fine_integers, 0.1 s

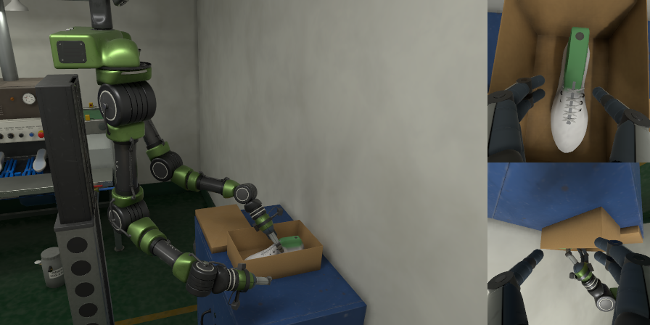R 419 -376 1030, 61 60 -52, -75 65 -13, 78, tips 0 -48 146, 12 47 147, -12 47 146. L 587 -164 993, 50 6 -86, 0 -100 -7, 72, tips 0 46 145, 12 -44 146, -12 -44 146. Camera 74 -1264 1803, 30 88 -37, 95 -31 2
41929,-37607,102965,-9595,19120,3684,7751,0,-4798,14552,1152,4651,14678,-1151,4677,14647,58657,-16407,99321,-29718,299,-7965,7243,0,4564,14481,1152,-4381,14634,-1152,-4396,14622

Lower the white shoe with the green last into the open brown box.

41936,-37597,102963,-9599,19118,3674,7812,0,-4756,14547,1151,4654,14674,-1151,4663,14633,58157,-16353,104556,-29702,277,-7950,7245,0,4535,14481,1151,-4403,14627,-1152,-4358,14621
